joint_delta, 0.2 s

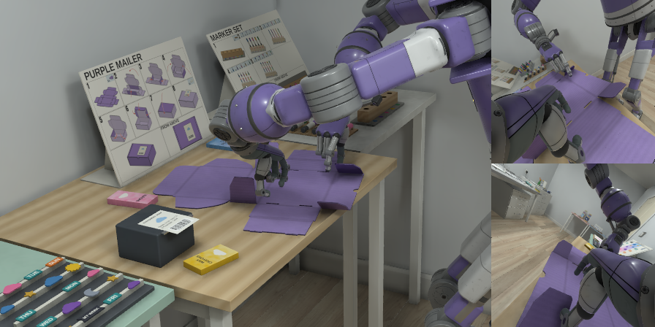R joints 99 47 -114 120 56 -16 6, 357 -4 827, 3 22 -97, 18 96 23, 47, tips 14 3 119, 15 87 121, 6 43 74, -10 40 66. L joints 99 45 -96 77 121 -71 -85, 460 183 831, -12 5 -99, 32 95 1, 30, tips 16 -15 110, 16 -76 108, 6 -44 74, -10 -40 66. Torso joints 435. Base. Camera 42 1823 1548, 26 -90 -36, -96 -26 -5

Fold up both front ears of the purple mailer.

R637440391457763542335503t500499505i500502504m500500500r500500500 L517546501567504518542495t500496496i500502499m500500500r500500500 B500500500
